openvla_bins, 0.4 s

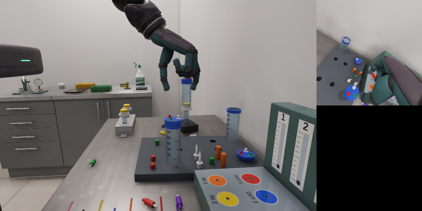R 55 -51 459, 4 97 25, 99 -1 -10, 33, tips 15 13 125, 15 79 126, 7 43 74, -10 40 66, -22 39 60. Base. Camera 290, -3 -97 -23

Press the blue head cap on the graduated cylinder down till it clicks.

137 165 136 130 129 129 66 128 129 128 128 126 128 127 128 128 128 129 128 129 128 128 128 128 128
